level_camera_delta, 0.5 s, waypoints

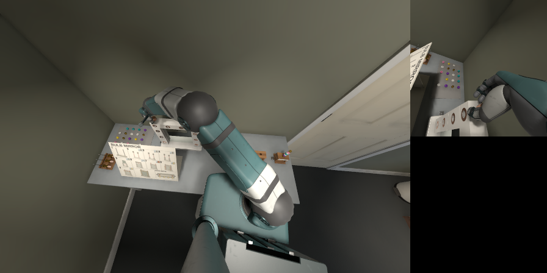R -329 678 468, 0 100 0, -74 1 67, 24, tips 15 27 124, 21 67 125, 4 66 125. Base. Head 12 62. Camera 1028, 0 88 47, 100 0 0

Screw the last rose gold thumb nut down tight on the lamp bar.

R535501528501508500476t502519494i499488497m501492498 B500500501
